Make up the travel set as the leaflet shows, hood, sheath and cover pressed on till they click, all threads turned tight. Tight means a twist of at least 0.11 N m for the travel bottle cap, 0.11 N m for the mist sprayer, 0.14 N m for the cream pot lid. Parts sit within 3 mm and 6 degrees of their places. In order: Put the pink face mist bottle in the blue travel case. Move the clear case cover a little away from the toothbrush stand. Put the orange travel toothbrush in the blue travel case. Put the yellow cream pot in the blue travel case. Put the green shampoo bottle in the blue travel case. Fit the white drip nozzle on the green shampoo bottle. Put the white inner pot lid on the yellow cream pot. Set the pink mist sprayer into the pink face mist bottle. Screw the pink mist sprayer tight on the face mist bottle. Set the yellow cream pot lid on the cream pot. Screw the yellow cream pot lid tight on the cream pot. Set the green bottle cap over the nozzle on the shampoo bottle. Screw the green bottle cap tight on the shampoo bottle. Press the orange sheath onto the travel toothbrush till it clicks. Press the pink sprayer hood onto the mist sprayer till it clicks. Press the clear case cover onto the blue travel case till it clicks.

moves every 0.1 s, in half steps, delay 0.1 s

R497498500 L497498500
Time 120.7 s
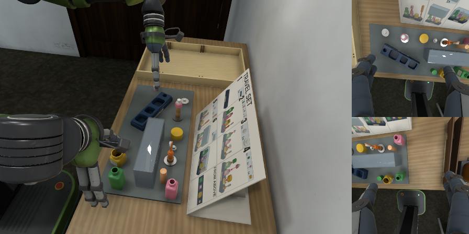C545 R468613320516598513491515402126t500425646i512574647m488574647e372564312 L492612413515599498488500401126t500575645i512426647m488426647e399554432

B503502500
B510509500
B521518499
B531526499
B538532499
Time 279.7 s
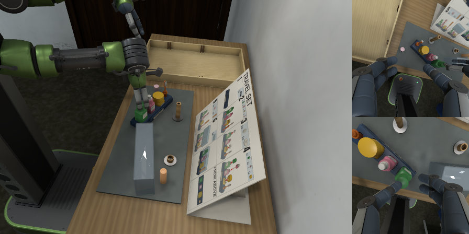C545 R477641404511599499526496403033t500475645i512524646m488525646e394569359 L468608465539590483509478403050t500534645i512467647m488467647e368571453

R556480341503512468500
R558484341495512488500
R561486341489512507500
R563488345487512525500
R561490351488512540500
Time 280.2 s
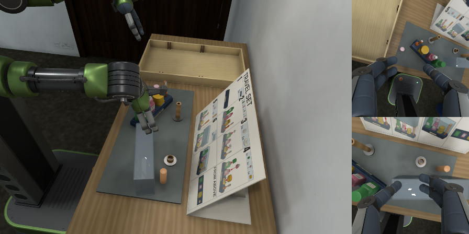C545 R488636373528596500517495402033t500474646i512525646m488525646e390570351 L468608465539590484509478403050t500534645i512467647m488467647e368571453

R551492371491510542500
R539492400494508539500
R522492438497504526500
hold
hold
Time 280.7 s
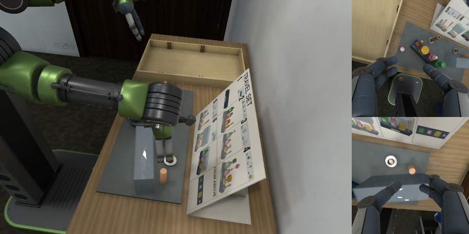C545 R498635348503600494512494401033t500474646i512525646m488525646e414561345 L468608465539590484509479403050t500534645i512467647m488467647e368571453

hold
R497498500
hold
hold
L498500499
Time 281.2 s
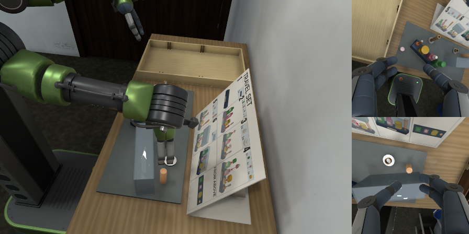C545 R498635347501600494512493401033t500474646i512525646m488525646e415560344 L468608465539590484509478403050t500534645i512467647m488467647e368571453

R497508500e503508500 L497508500e502510501
R497524500e503524500 L497524500e502526501
R497544500e506540499 L497544500e502542501
R497558500e506548499 L497560500e502552501
R500562500e506550499 L498564499e502554501
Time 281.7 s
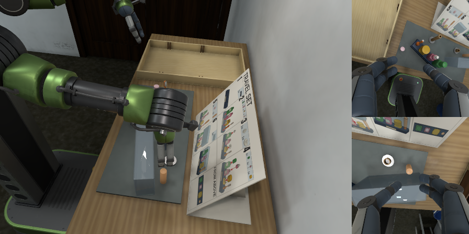C545 R498638347501600494512493401033t500474646i512525646m488525646e415563344 L468611465539590484509479403050t500534645i512467647m488467647e368574453

R498560499e506552499 L498560499e502554501
R498556499e506552499 L497554500e502554501
R497548500e503554500 L497548500e502554501
R497534500e500550500 L497534500e503550503
hold
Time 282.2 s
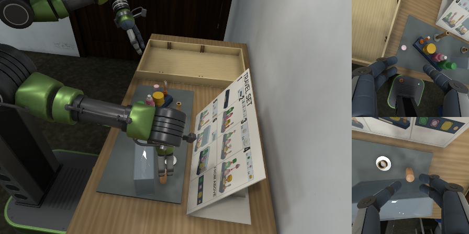C545 R498651347501600494512493401033t500474646i512525646m488525646e416573344 L468623465539590484509479403050t500534645i512467647m488467647e368585453

hold
hold
hold
R496516499t500504500i500497500m500496500
R496532499499502502500t500504499i500498500m500498500
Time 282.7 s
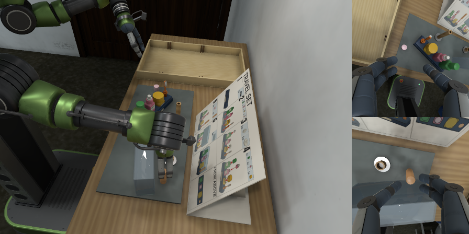C545 R498653347501600494512493401033t500474646i512525646m488525646e415578344 L468626465539590484509479403050t500534645i512467647m488467647e368589453

R496540499t500512496i500491498m500491498
R497536497t500503500i500498500m500498500
R497524500t500510497i500492498m500492498
Rt500495502i500502501m500502501
hold
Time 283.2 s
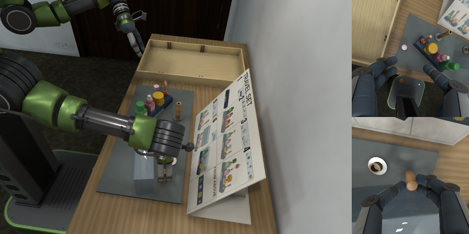C545 R497660347500600493512493401016t500485643i512517645m488517645e418576344 L468626465539590484509479403050t500534645i512467647m488467647e368589453

hold
hold
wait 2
Rt500504500i500497500m500496500
R498498499t500505500i500496500
Ri500496500m500495500
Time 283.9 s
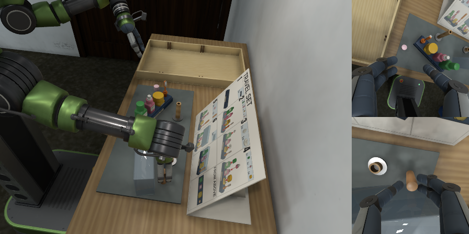C545 R497660347500600493512493401025t500479645i512520646m488520646e418576344 L468626465539590484509479403050t500534645i512467647m488467647e368589453

Rt500505500i500496500m500495500
Rt500505500i500496500m500495500
R499496502t500505500i500496500m500495500
R498484506t500501500i500499500m500499500
R497468516t500505497i500497498m500496498
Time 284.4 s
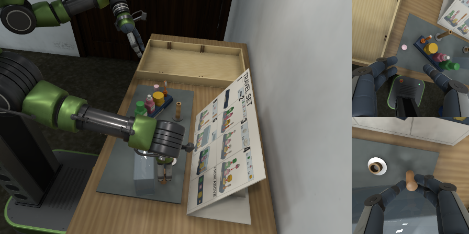C545 R498660347500600493512493401014t500485646i512516647m488514647e418576344 L468626465539590484509479403050t500534645i512467647m488467647e368589453

R497454544500504500500t500509496i500494497m500493497
R496446580500508500500t500511495i500492497m500492496
R494444611500512500500m500492497
R494442633500514500500
R494444643501514498500
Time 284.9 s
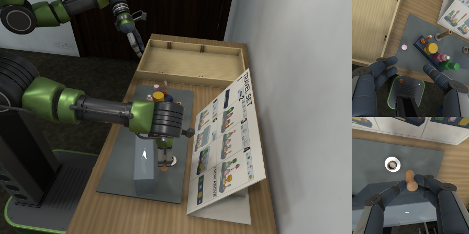C545 R497652357500600493508493401011t500486645i512515646m488513646e414579348 L468626465539590484509479403050t500534645i512467647m488467647e368589453

R495446648501516498500
R495448648501516498500
R493450650502516501500
R493452650502514501500
R493454650502514501500
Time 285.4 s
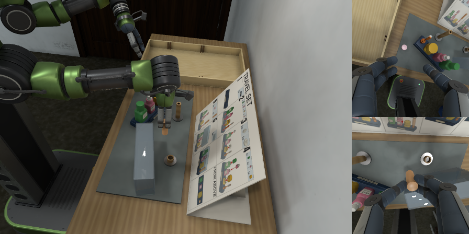C545 R497641387500600493497493400011t500486645i512515646m488514646e412580358 L468626465539590484509479403050t500534645i512467647m488467647e368589453

R495456651501514498500
R493458650501516498500
R495458651501516498500
R493462650501516498500
R495466648500516500500
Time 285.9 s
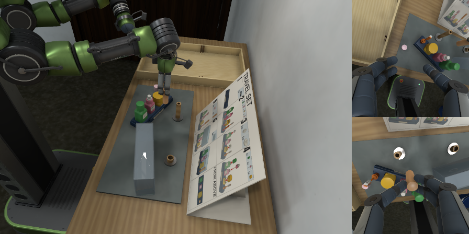C545 R497632417499600493487493401011t500486645i512515646m488514646e415576370 L468626465539590484509479403050t500534645i512467647m488467647e368589453

R494472640500514500500
R495488613503512500500
R495504579
R496510543501504498500
hold
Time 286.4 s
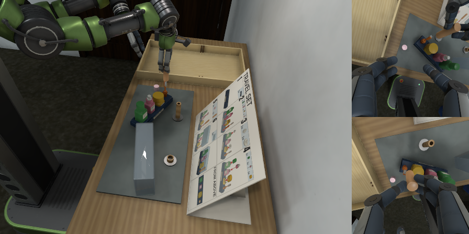C545 R496629443498600493478493403011t500486645i512515646m488514646e420567384 L468626465539590484509478403050t500534645i512467647m488467647e368589453

hold
hold
hold
hold
R497504497t500508497i500491497m500492497
R496508499499500502500
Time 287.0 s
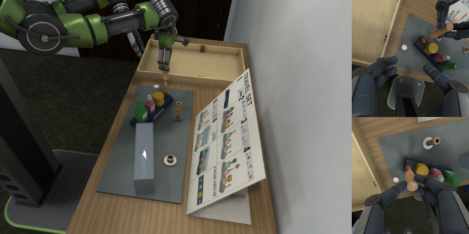C545 R496630446498600493477493403011t500486645i512515646m488514646e421566385 L468626465539590484509478403050t500534645i512467647m488467647e368589453

R496512499
R496512499499500502500
R496510499499500502500
R497508500
R497508500
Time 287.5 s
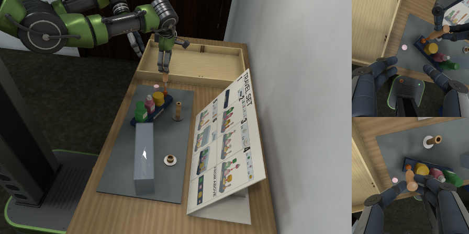C545 R496632446497600492477492403011t500486645i512515646m488513646e421566386 L468626465539590484509478403050t500534645i512467647m488467647e368589453

R498512499
R497512497
R497514497
R497514497
R497514497
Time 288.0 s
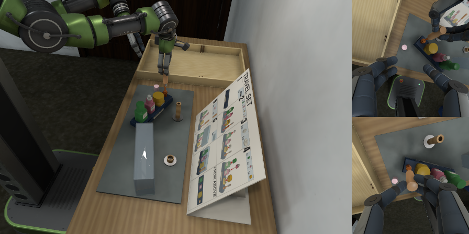C545 R496635446497600492477491403011t500486645i512515646m488513646e422565386 L468626465539590484509478403050t500534645i512467647m488467647e368589453

R498512499
R498514499
R498514499
R497514497
R497514497
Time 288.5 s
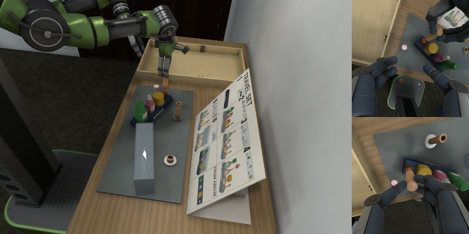C545 R496638446497600492477491403011t500486645i512515646m488513646e422564386 L468626465539590484509478403050t500534645i512467647m488467647e368589453

R497512497
R498512499
R497514497
R498514499
R498512499
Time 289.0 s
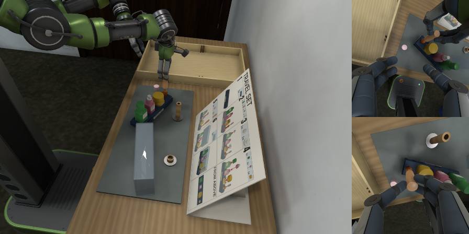C545 R496641446497600492477491403011t500486645i512515646m488513646e423564387 L468626465539590484509478403050t500534645i512467647m488467647e368589453

R498512499
R497512497
R497514497
R497514497
R497514497
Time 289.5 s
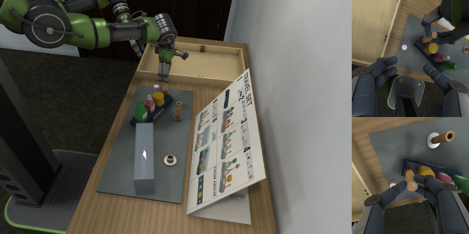C545 R496644446497600492477491403011t500486645i512515646m488513646e424563387 L468626465539590484509478403050t500534645i512467647m488467647e368589453

R497514500
R497514500
R498512499
R498508499
hold
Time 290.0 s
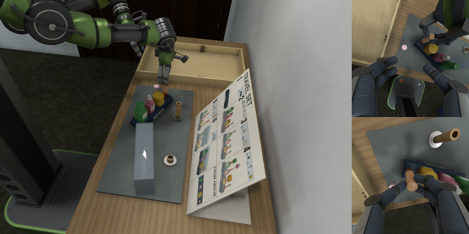C545 R496647446497600492477491403011t500486645i512515646m488513646e425561388 L468626465539590484509478403050t500534645i512467647m488467647e368589453

hold
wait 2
R497502497t500515494i500486494m500486494
R497504497t500524488i500479490m500479490
R497508497t500525487i500478490m500479490
R495514496 L498498499
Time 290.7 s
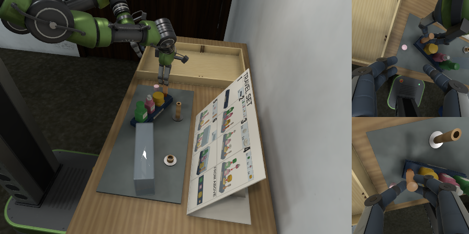C545 R496648446497600492477491403009t500487644i512514645m488512645e426560389 L468626465539590484509478403050t500534645i512467647m488467647e368589453

R495518496i500478490
R495522496
hold
hold
Rt500525486i500479491
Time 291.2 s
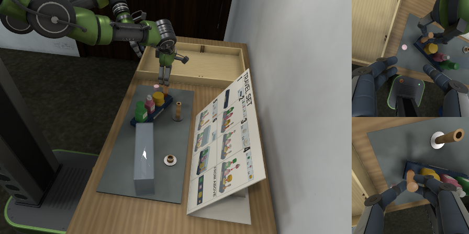C545 R496649447498600492477492403009t500488644i512514645m488512645e428558390 L468626465539590484509478403050t500534645i512467647m488467647e368589453

hold
hold
R492510494t500513494i500489496m500489496 Lt500495500i500505500m500505500
R492502494t500499500i500499500m500499500
R492500494t500498501i500501500m500501500 Lt500495500i500505500m500505500
